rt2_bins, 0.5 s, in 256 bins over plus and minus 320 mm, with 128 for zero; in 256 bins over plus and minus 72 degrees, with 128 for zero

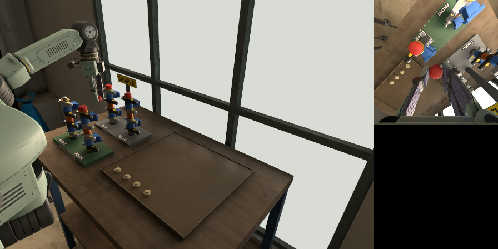R 722 189 1078, 1 -2 -100, 90 44 0, 28. Base. Camera 0 -486 1443, 82 32 -47, 37 -93 2

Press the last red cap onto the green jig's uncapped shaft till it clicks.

0 126 181 131 129 128 172 213 128 128 128
